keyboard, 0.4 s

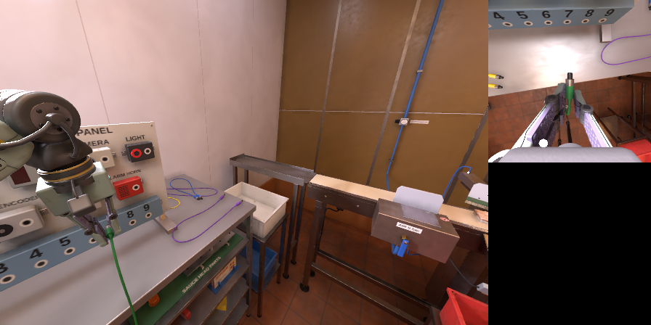R -296 256 284, -2 98 19, 72 -12 69, 13. Base. Head -22 19. Camera 1353, 0 33 94, 100 0 0

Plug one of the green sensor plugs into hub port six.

> a43 f80 w19 k4 q6 j4 x13
